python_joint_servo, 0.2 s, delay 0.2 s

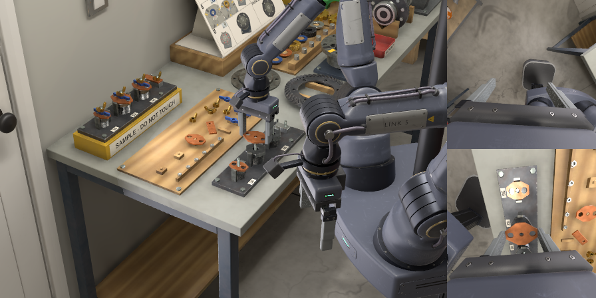R joints 9 4 -10 129 -27 44 -45, 298 -320 96, 0 0 -100, 71 -71 0, 67. L joints 1 -5 5 99 -20 87 6, 342 285 309, 0 0 -100, 0 -100 0, 110. Torso joints 520. Base. Camera 718 1267 1210, -17 -80 -58, -98 21 -1
right.servo_j([0.157, 0.068, -0.176, 2.255, -0.473, 0.760, -0.783])
right.gripper.move(0.067)
left.servo_j([0.017, -0.085, 0.096, 1.733, -0.341, 1.526, 0.099])
left.gripper.move(0.110)
torso.move(0.520)
base.move(0.000, 0.000, 0.000)

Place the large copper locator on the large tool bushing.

right.servo_j([0.159, 0.077, -0.178, 2.256, -0.476, 0.749, -0.782])
right.gripper.move(0.057)
